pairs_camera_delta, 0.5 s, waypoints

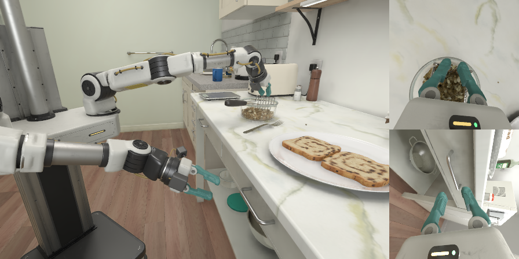R 38 140 500, 92 39 4, 39 -88 -26, 28. L 295 -156 865, 51 54 67, 67 25 -70, 13. Camera 392, -1 -94 -35

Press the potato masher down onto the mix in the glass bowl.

R: position x=+0 y=-1 z=+0 | L: position x=-33 y=-41 z=-46 rotation rx=-1.8 ry=-0.8 rz=+2.0
